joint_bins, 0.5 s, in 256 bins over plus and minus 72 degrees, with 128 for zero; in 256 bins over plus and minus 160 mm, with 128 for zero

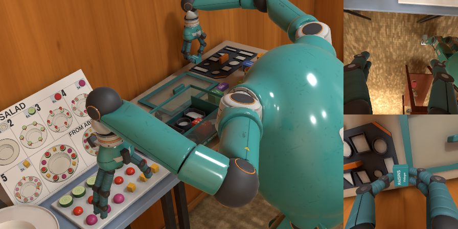R joints 108 59 -85 65 102 -86 -51, 618 -276 83, -1 0 -100, 17 98 0, 27, tips 0 -22 145, 12 22 146, -12 22 146. L joints -65 63 106 111 -69 115 -101, 105 577 254, 0 0 -100, -1 -100 0, 126, tips 0 75 145, 12 -74 147, -12 -74 147. Torso joints 432. Base. Camera -556 1028 960, 60 -58 -55, -74 -66 -12

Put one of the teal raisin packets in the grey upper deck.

119 134 128 105 128 129 84 24 128 128 128 128 128 128 128 128 128 128 128 128 128 128 128 128 255 128 128 128 128 128 128 128 128 128 128 128 128 128
